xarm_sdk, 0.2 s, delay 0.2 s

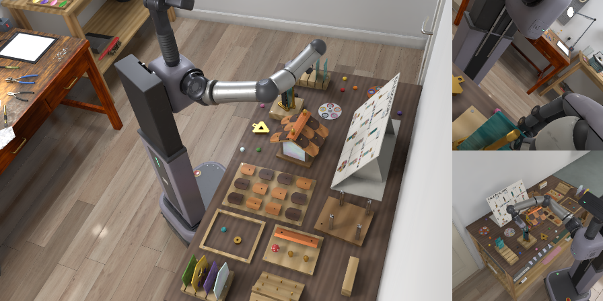R 418 -293 172, -12 -3 -99, -45 89 3, 0, tips 13 34 104, 20 45 105, 6 46 105, -9 35 47. Base. Camera -558 -1381 1527, 31 56 -77, 78 -61 -13
arm.set_servo_cartesian([418.0, -292.6, 172.2, 178.2, -7.1, -152.7])
arm.set_gripper_position(0)
arm.move_thumb(13.1, 34.4, 104.5)
arm.move_index(19.6, 45.3, 105.5)
arm.move_middle(5.8, 45.7, 105.0)
arm.move_ring(-8.6, 35.5, 47.0)
base.move(0.0, 0.0, 0.0)

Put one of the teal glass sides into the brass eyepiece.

arm.set_servo_cartesian([416.7, -290.9, 170.4, 178.2, -7.1, -152.4])
arm.move_thumb(14.7, 45.5, 100.4)
arm.move_index(18.7, 39.3, 103.5)
arm.move_middle(4.7, 40.0, 102.0)
arm.move_ring(-8.6, 34.6, 48.0)
